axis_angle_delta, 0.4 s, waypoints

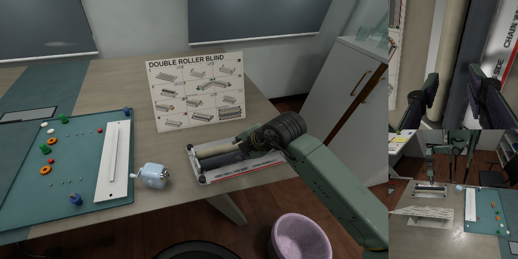R 655 -142 845, 50 18 -85, -72 -47 -52, 38. Base. Head 2 45. Camera 237 2 1344, 71 2 -70, 3 -100 0

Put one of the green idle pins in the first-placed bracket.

position: 2.2 9.4 4.5; rotation: -0.47 -0.25 0.85 33.4
base: 0.0 0.0 0.0
head: 0.1 0.1
